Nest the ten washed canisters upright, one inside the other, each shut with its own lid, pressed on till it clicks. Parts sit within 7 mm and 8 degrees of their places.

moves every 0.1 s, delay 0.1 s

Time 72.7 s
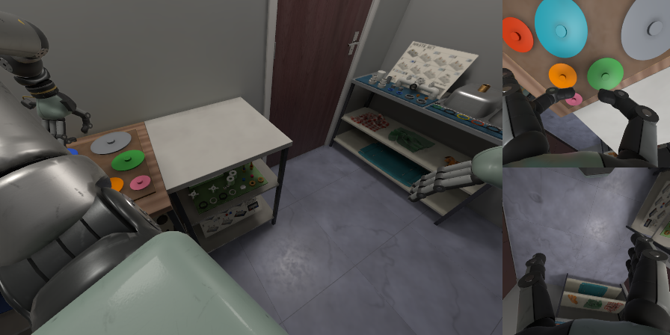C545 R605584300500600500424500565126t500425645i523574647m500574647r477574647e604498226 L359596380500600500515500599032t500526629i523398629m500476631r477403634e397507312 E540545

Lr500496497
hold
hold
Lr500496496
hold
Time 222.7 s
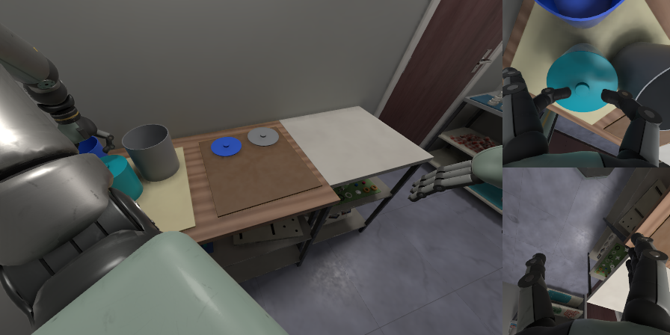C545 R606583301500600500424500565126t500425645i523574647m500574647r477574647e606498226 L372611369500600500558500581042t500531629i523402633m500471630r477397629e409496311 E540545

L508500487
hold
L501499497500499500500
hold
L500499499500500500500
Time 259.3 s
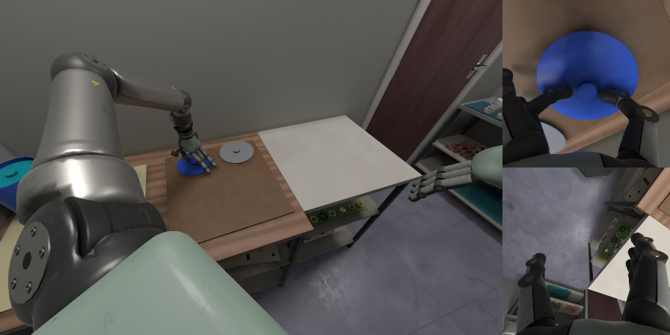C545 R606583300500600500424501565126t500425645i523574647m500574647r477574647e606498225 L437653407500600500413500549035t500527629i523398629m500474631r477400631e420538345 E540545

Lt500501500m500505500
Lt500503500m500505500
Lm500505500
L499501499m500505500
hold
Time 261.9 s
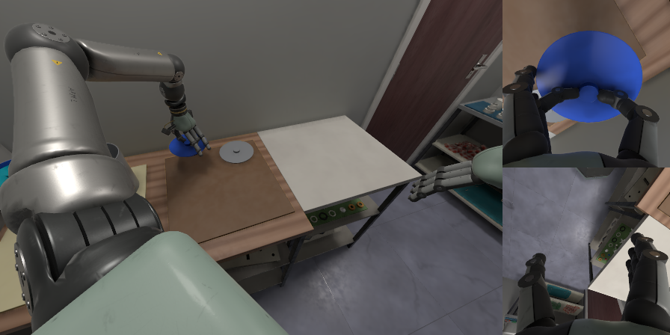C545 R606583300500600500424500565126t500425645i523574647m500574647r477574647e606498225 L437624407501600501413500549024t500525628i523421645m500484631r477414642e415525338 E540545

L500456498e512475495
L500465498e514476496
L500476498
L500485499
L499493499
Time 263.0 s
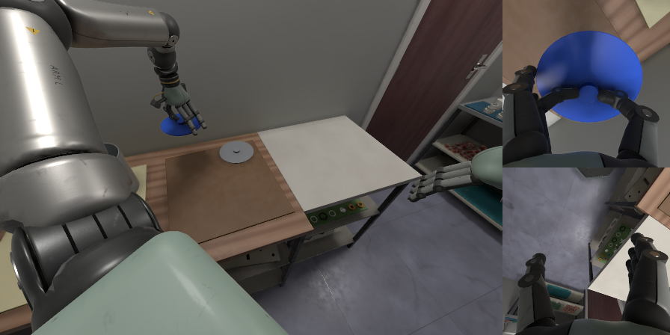C545 R606583300500600500424500565126t500425645i523574647m500574647r477574647e607498226 L437601407500600500413500549024t500525628i523421645m500484631r477414642e419513334 E540545

L501499498
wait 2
L500498498
Lt500485493i500502501m500524484
B497502503
B489510513
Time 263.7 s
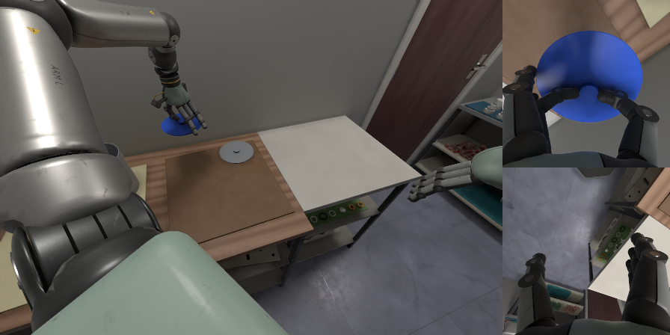C545 R606583300500600500424500565126t500425645i523574647m500574647r477574647e606498225 L437601407500600500413500549024t500525628i523421645m500484631r477414642e419513334 E540545

B478520527
B468528540
B460534549
B456536552
B457535550
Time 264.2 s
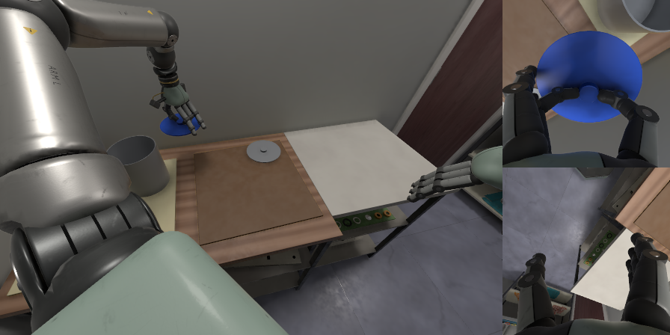C546 R605583300500600500424500565126t500425645i523574647m500574647r477574647e603497226 L436601407500600500413500549024t500525628i523422645m500484631r477414642e413513331 E540545

B462531545
B471525536
B481516525
B493506511
hold
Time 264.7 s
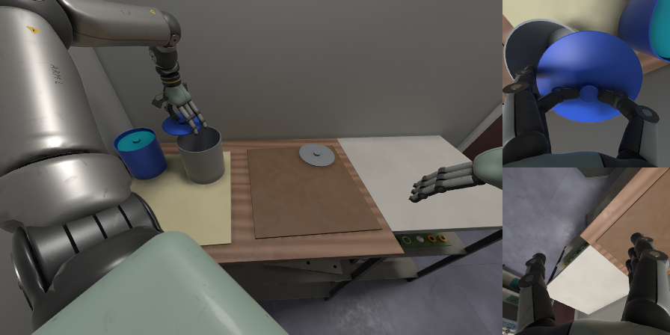C545 R607583300501600500424501565126t500425645i523574647m500574647r477574647e609498226 L438601407501600500413501549024t500525628i523422645m500484631r477414642e422513335 E540545

hold
hold
hold
hold
hold
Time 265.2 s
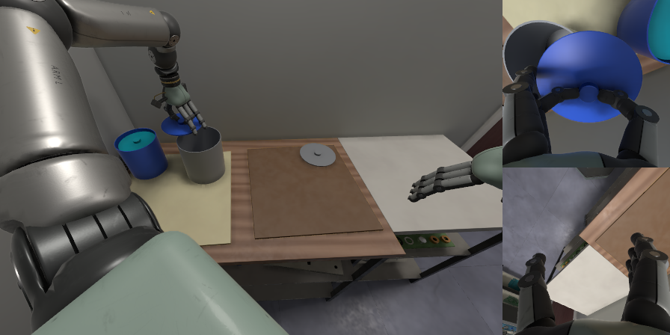C545 R605584300500600499424500565126t500425645i523574647m500574647r477574647e606498225 L437601407500600500413500549024t500525628i523422645m500484631r477414642e418513334 E540545

hold
hold
hold
L498499498500498500500
L494499498500496500500
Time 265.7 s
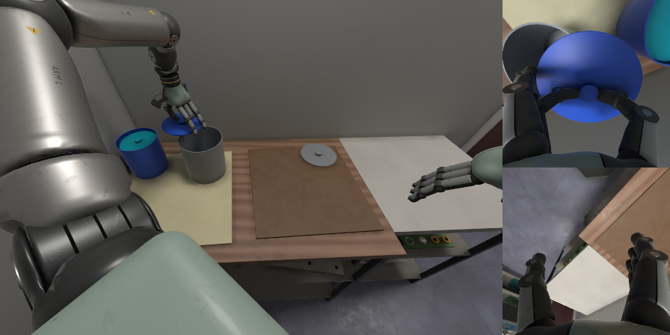C545 R606584300500600499424500565126t500425645i523574647m500574647r477574647e606498225 L437601407500600500413500549024t500525628i523422645m500484631r477414642e419513334 E540545

L489499499500494500500e501499500
L486499499500491500500e502497499
L482498499501487500500e498500499
L479498499501484500500
L476499499500483500500
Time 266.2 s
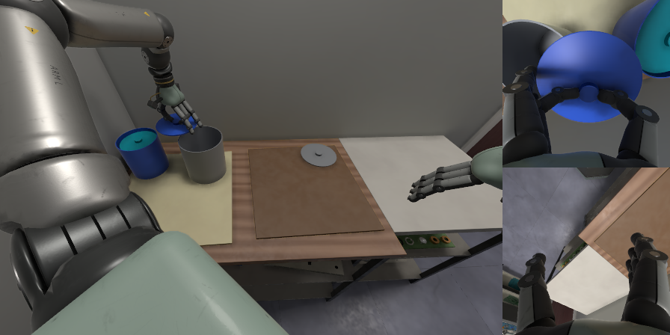C545 R606584300500600499424500565126t500425645i523574647m500574647r477574647e606498225 L431601408500600500406500535024t500525628i523422645m500484631r477414642e418513333 E540545

L475500500500483500500e499504502
L475500500500482500500e500501501
L476499500500482501500
L476501499500483501500
L476504499500483500500
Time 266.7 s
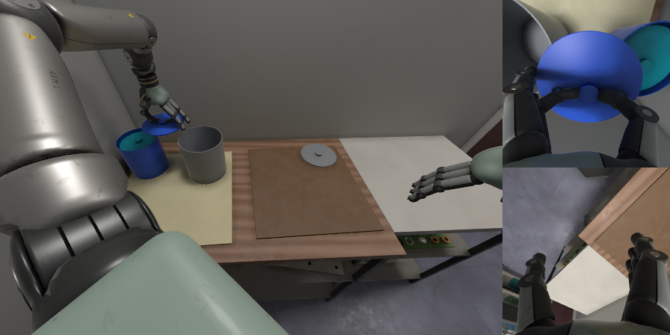C545 R606584300500600500424500565126t500425645i523574647m500574647r477574647e607498226 L416602409500600500400500499024t500525628i523422645m500484631r477414642e415516333 E540545

L476508499501483500500
L476511499501483501500
L481512500500486500500
L485512499500489500500
L490509499500493501500
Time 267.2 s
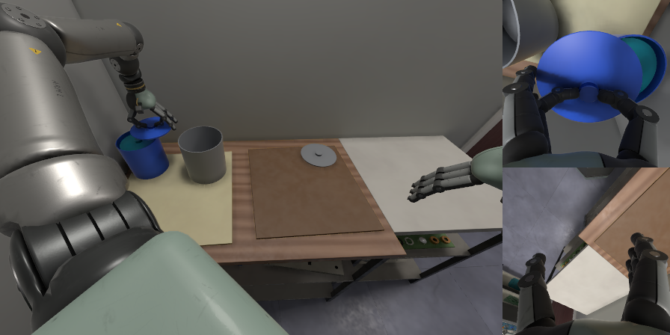C545 R606584300500600500424500565126t500425645i523574647m500574647r477574647e607498226 L405607409500600500404500472024t500525628i523422645m500484631r477414642e412521334 E540545

L494505498500496501500
L498501498501498500500
hold
hold
hold
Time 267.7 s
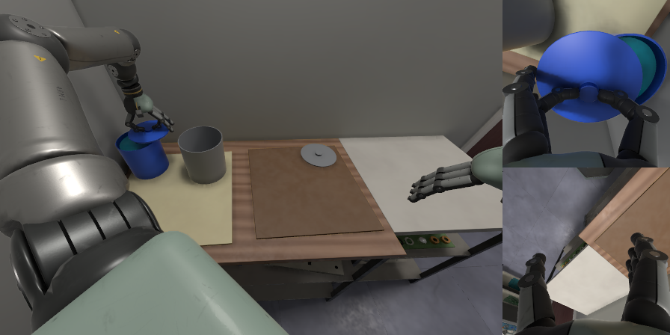C545 R606584300500600500424500565126t500425645i523574647m500574647r477574647e607498225 L401611410500600501407500464024t500525628i523422645m500484631r477414642e411523334 E540545

hold
hold
hold
L499499497t500485494m500524483
hold
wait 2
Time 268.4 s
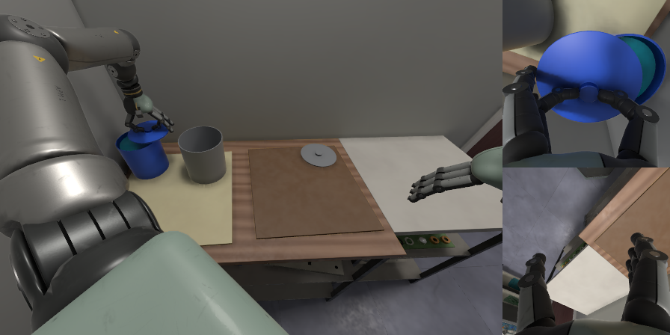C545 R606584300500600500424501565126t500425645i523574647m500574647r477574647e607498226 L401611409500600501407500464024t500525629i523422645m500484631r477414642e411524334 E540545

L497499496
L493499495
L487499492
L482500490e497499498
L480501489e496498496
L480502489500500500500e496500497
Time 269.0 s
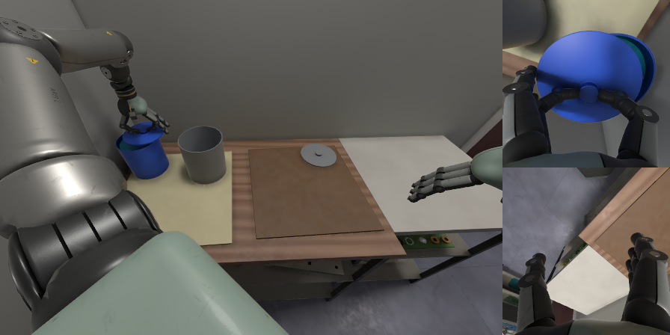C545 R606584300500600499424500565126t500425645i523574647m500574647r477574647e607498225 L396611407500600501407500464024t500525629i523422645m500484631r477414642e408524333 E540545

L485504491
L491506494
L496507496
L499507497
L501504498
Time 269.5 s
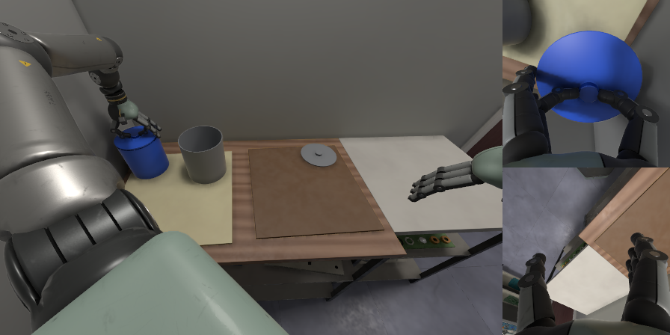C545 R606583300500600500424500565126t500425645i523574647m500574647r477574647e607498226 L389614404500600501407500464024t500525629i523422645m500484631r477414642e405525331 E540545

L500503498
hold
hold
hold
L500503497
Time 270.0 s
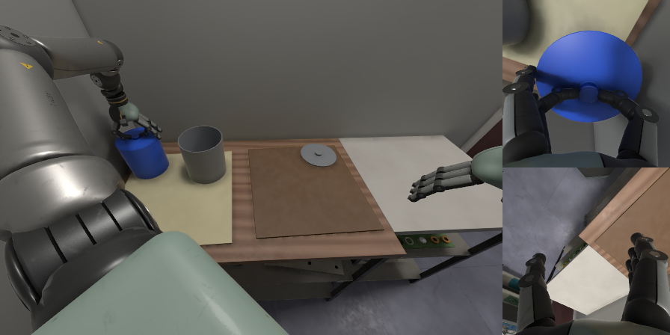C545 R606583300500600500424500565126t500425645i523574647m500574647r477574647e606498226 L389616405500600501407500464024t500525629i523422645m500484630r477414642e405526331 E540545

L500506497
L500510497
L500514497
L500518498t500484493i500501500m500523486
L500522498
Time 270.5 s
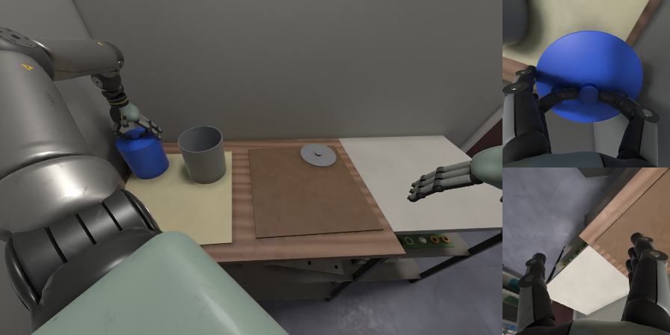C545 R605584301500600500424500565126t500425645i523574647m500574647r477574647e606498227 L388616405500600502407500464024t500525627i523421645m500483629r477414642e404526332 E540545

L499524497
L499525497
hold
hold
hold
L499521497
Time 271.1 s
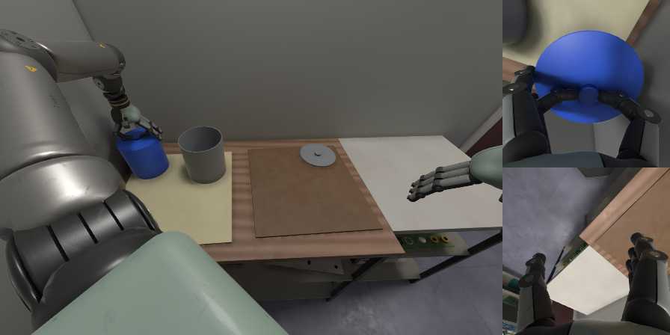C545 R605584301500600500424500565126t500425645i523574647m500574647r477574647e606498228 L388617406499600502407500464025t500525626i523421644m500483627r477414642e404527334 E540545

L499518497
L499513497
L499508497
L499504497
L500500497
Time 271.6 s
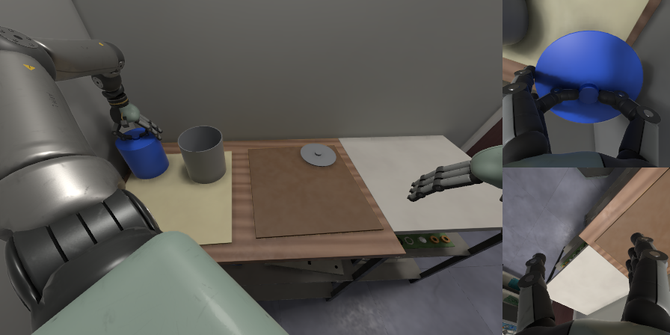C545 R606583301500600500424500565126t500425645i523574647m500574647r477574647e606498227 L388616405500600501407500464024t500525627i523421644m500483628r477414642e405526332 E540545

L500498497
L500496497
L501495497
L501494498
L500493498
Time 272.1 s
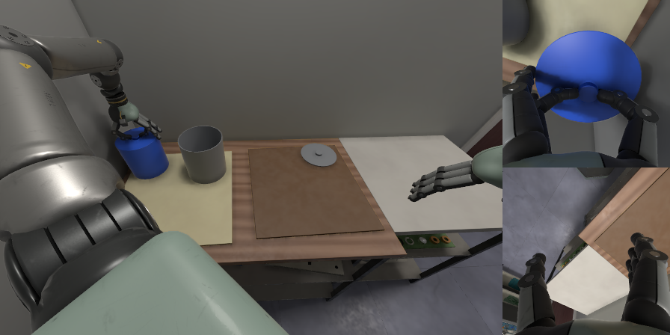C545 R606583300500600499424501565126t500425645i523574647m500574647r477574647e607498225 L389616404500600500407500464024t500524628i523421644m500483631r477414642e405525330 E540545

L500492498m500524484
L501491497
L501491497
L501492497
L500492498
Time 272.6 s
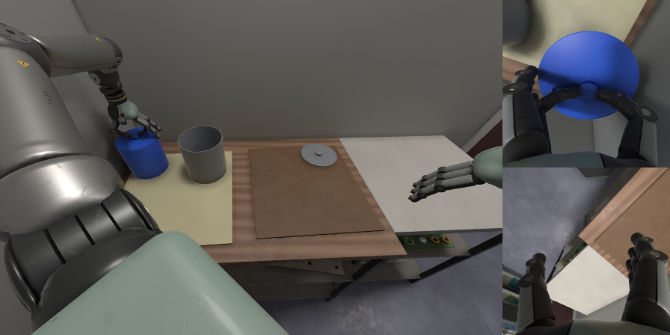C545 R606583300500600499424501565126t500425645i523574647m500574647r477574647e607498225 L389614404500600500407500464023t500524630i523422645m500484631r477414642e405524330 E540545

L500491498t500482489m500526482
L501491497
L501491497
L501492497
L501493497
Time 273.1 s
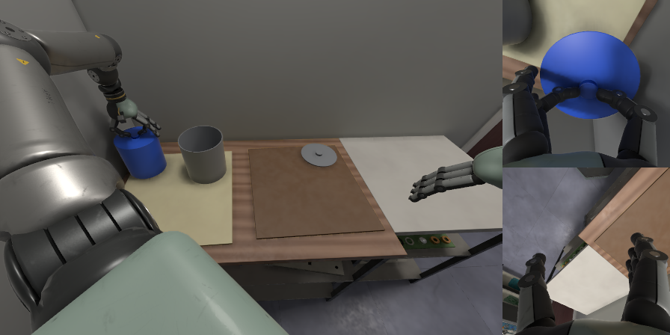C546 R606583300500600499424501565126t500425645i523574647m500574647r477574647e607498225 L389612404500600500407500464022t500524630i523422645m500484633r477414642e406524330 E540545

L501493497
Lt500482489m500527479
L500494497
hold
hold
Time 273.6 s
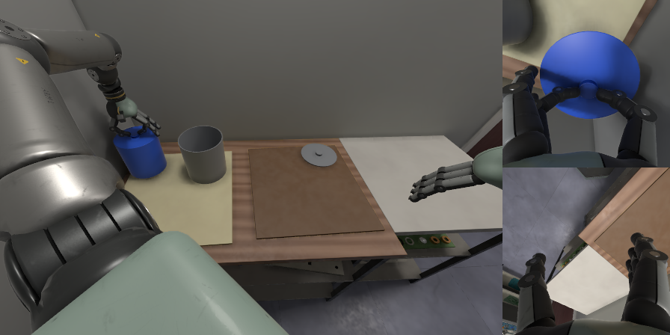C546 R606583300500600499424501565126t500425645i523574647m500574647r477574647e607498225 L389612404500600501407500464022t500523631i523422645m500484633r477414642e406523330 E540545

hold
hold
L501496497
L501498497
L501499497
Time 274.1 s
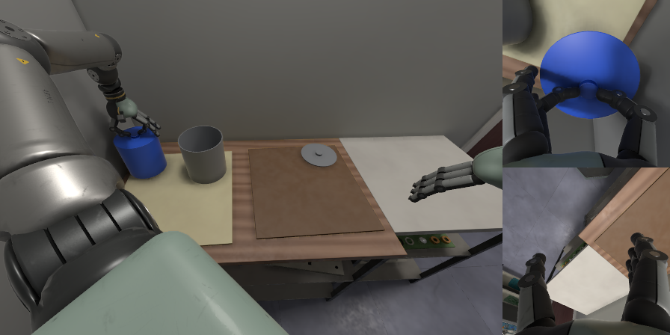C546 R606583300500600499424501565126t500425645i523574647m500574647r477574647e607498225 L389613404500600500407500464022t500523631i523422645m500484633r477414642e406524330 E540545

L500500497
L501502497
L501504497
L502506498
L503508499
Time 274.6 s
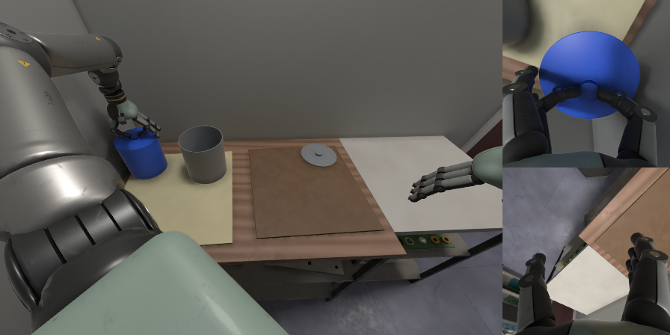C545 R606583300500600500424500565126t500425645i523574647m500574647r477574647e607498226 L388614404499600501407500464022t500524631i523422645m500484632r477414642e406524331 E540545

L503508499
Lm500525482
hold
hold
hold
hold
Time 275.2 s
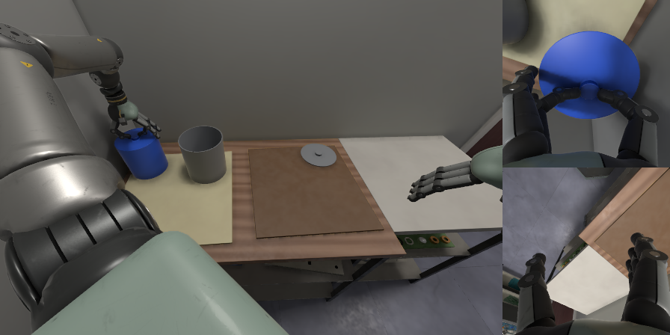C545 R606583301500600500424500565126t500425645i523574647m500574647r477574647e607498227 L388614405499600501407499464023t500525630i523422645m500485631r477414642e406525332 E540545

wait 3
L503509499
L503512499
L503515498m500525484
L502518498
L502519498
L502520498
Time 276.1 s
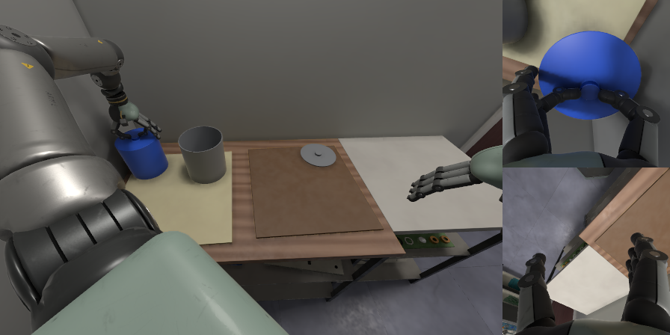C545 R606584301500600500424500565126t500425645i523574647m500574647r477574647e606498228 L388615406498600502407499464023t500526629i523422645m500485630r477414642e405526333 E540545

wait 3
L502517498
L502514498
L502511498
L501507498
L501504498
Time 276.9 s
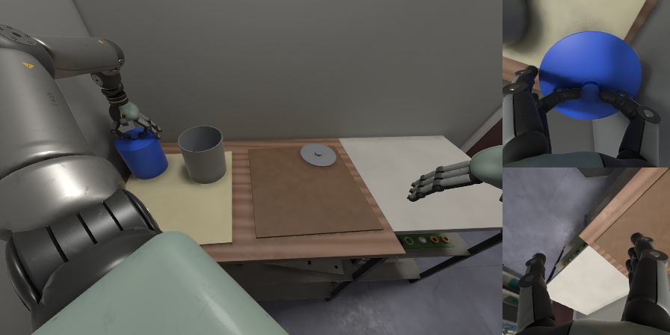C545 R606584301500600500424500565126t500425645i523574647m500574647r477574647e606498227 L388615405498600501407499464023t500527629i523422645m500486629r477414642e405525332 E540545

L502501498
L502499498
L502497498
L502496498
L502495498
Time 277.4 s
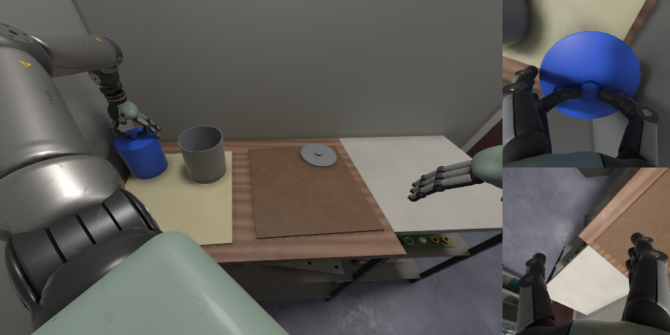C545 R606583300500600499424501565126t500425645i523574647m500574647r477574647e607498226 L389614404500600501407500464022t500525630i523422645m500485632r477414642e406524331 E540545

L502494497t500481489m500525481
L501494497
L500493497
L500491497
L501490497
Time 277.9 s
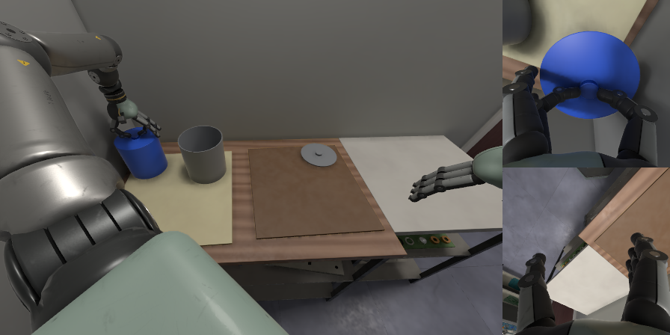C546 R606583300500600499424501565126t500425645i523574647m500574647r477574647e607498225 L389613404500600500407500464022t500524631i523422645m500485633r477414642e406524330 E540545

L501490497
Lt500482489m500527479
L500489497
hold
hold
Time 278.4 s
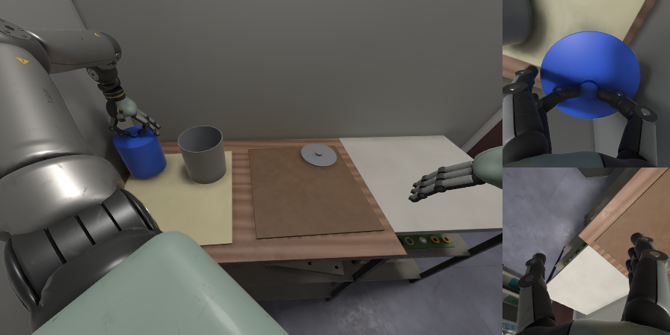C546 R606583300500600499424501565126t500425645i523574647m500574647r477574647e607498225 L389611404500600500407500464022t500524631i523422645m500484633r477414642e406523330 E540545

hold
hold
hold
hold
L501495496
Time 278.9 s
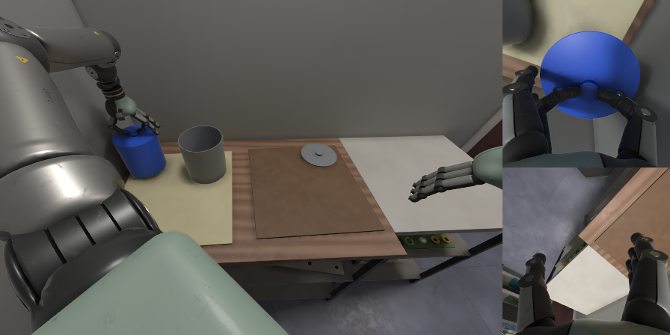C546 R606583300500600499424501565126t500425645i523574647m500574647r477574647e607498225 L389610404500600501407500464022t500524631i523422645m500484633r477414642e406523330 E540545

hold
L501494496
hold
hold
hold
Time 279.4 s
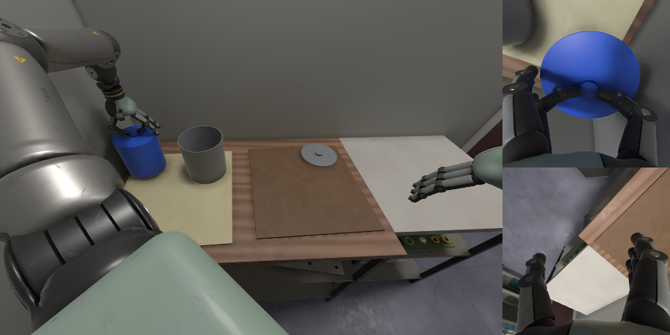C546 R606583300500600499424501565126t500425645i523574647m500574647r477574647e607498225 L389610403500600500407500464022t500524631i523422645m500484633r477414642e406522329 E540545

hold
hold
hold
hold
L501491497
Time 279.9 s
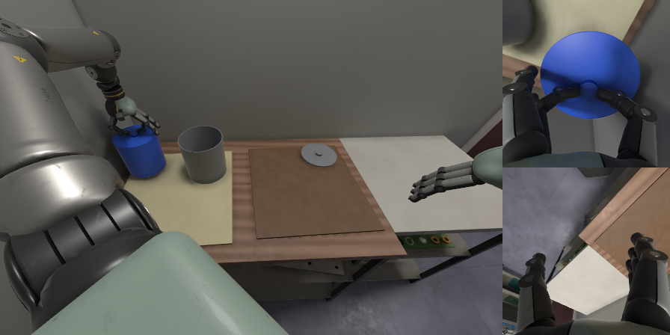C546 R606583300500600499424501565126t500425645i523574647m500574647r477574647e607498225 L389610404500600500407500464022t500524631i523422645m500484633r477414642e406522329 E540545

L502488497
L504489497t500482490m500527478
L507492496
L510494496
L512495496
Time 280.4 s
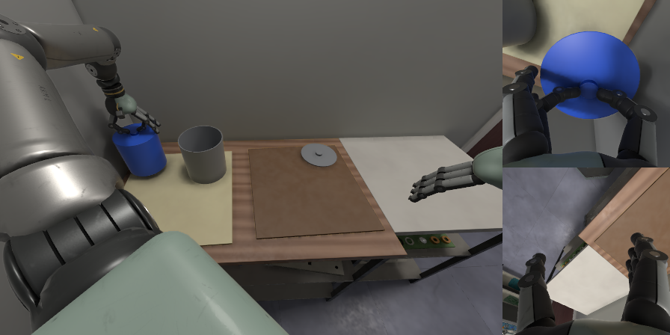C546 R606583300500600499424501565126t500425645i523574647m500574647r477574647e607498225 L390608403500600501407500464022t500524631i523422645m500485633r477414642e406521329 E540545

L516495496
L518494496e503495500
L519494495e505492500
L519494495e505493501
L517495496e504496501
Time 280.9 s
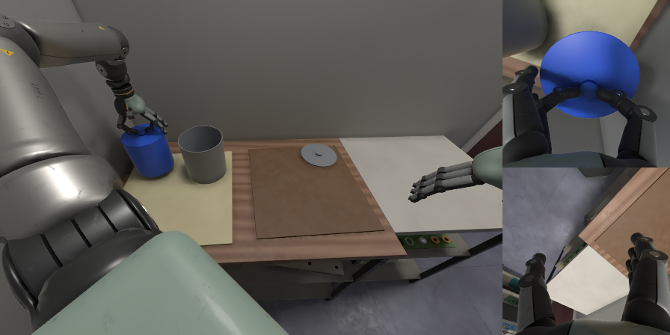C546 R606583300500600499424501565126t500425645i523574647m500574647r477574647e607498225 L400608403500600500407500464022t500524631i523422645m500485633r477414642e406518327 E540545

L514495496e503498502
L510495496e503499502
L507494497e503499503
L504494497e504498503
L502495497e504499503
